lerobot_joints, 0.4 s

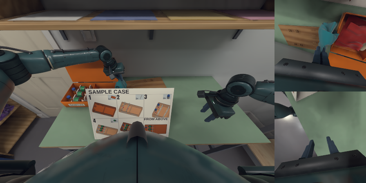R joints 83 84 -96 127 82 -80 -41, 329 -345 154, 0 0 -100, 100 -9 0, 42. L joints 92 31 -102 82 90 -60 -131, 580 112 178, 24 -23 -94, 6 97 -22, 3. Torso joints 470. Base. Head 0 48. Camera 108 0 576, 67 0 -74, 0 -100 0
{"right_j1.pos": 83.3, "right_j2.pos": 83.8, "right_j3.pos": -96.4, "right_j4.pos": 126.7, "right_j5.pos": 81.7, "right_j6.pos": -80.1, "right_j7.pos": -41.0, "right_grip.pos": 38, "left_j1.pos": 91.8, "left_j2.pos": 31.1, "left_j3.pos": -102.2, "left_j4.pos": 81.7, "left_j5.pos": 90.4, "left_j6.pos": -59.8, "left_j7.pos": -130.5, "left_grip.pos": 3, "t1.pos": 470.2, "forward.pos": 0.0, "left.pos": 0.0, "turn_left.pos": 0.0, "pan.pos": 0.0, "tilt.pos": 47.9}

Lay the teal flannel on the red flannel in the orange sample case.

{"right_j1.pos": 83.3, "right_j2.pos": 83.8, "right_j3.pos": -96.4, "right_j4.pos": 126.7, "right_j5.pos": 81.6, "right_j6.pos": -80.1, "right_j7.pos": -41.0, "right_grip.pos": 38, "left_j1.pos": 88.1, "left_j2.pos": 34.4, "left_j3.pos": -101.0, "left_j4.pos": 80.9, "left_j5.pos": 91.9, "left_j6.pos": -56.5, "left_j7.pos": -136.5, "left_grip.pos": 0, "t1.pos": 470.2, "forward.pos": 0.0, "left.pos": -0.1, "turn_left.pos": 0.0, "pan.pos": 0.1, "tilt.pos": 48.0}
